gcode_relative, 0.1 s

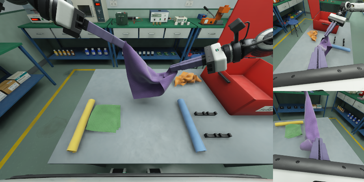R 505 -171 1059, 33 78 -54, 92 -40 0, 2. L 498 58 1168, 24 -79 -56, -91 -38 15, 2. Base. Head 0 48. Camera 149 0 1299, 67 0 -74, 0 -100 0

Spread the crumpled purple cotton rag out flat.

T1 G91 G1 X-0.3 Y0.8 Z-12.8 A0.6 B-0.4 C0.7 S0.3
T2 G91 G1 X0.1 Y-9.9 Z5.4 A1.6 B-1.0 C-0.7 S0.0
